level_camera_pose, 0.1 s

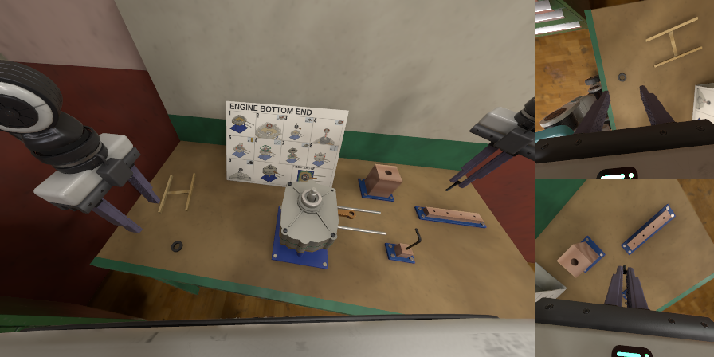R 496 357 286, 1 100 0, 53 0 -85, 8. L -276 355 193, 0 100 0, 15 0 99, 62. Base. Camera 550, 0 77 63, 100 0 0
R624589322501600500553500415008 L431589298500600500515500599062 B500500500

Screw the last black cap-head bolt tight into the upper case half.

R609584321500600500575500434000
